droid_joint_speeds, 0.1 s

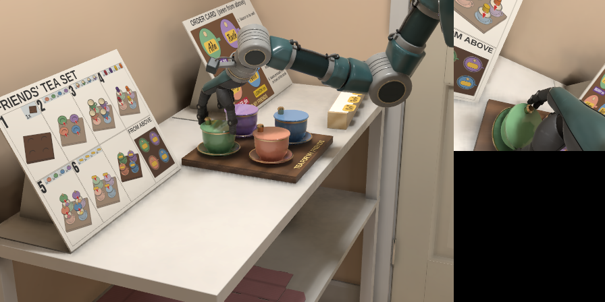R joints 22 13 -26 97 -10 -92 55, 569 -138 868, -1 0 -100, 84 -55 -1, 82, tips 15 -1 124, 23 96 126, 6 96 125, -10 42 58, -22 41 52. Torso joints 768. Base. Camera 141 1422 1433, 24 -90 -36, -97 -25 -2

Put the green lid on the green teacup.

[0.00, 0.00, 0.00, 0.01, 0.00, -0.02, -0.01, 0.10, 0.000, 0.000, 0.000, 0.000, 0.009, 0.000, 0.000, 0.016, 0.000, 0.000, 0.000, 0.000, 0.000, 0.000, 0.000, 0.000, 0.000, 0.000, 0.00]
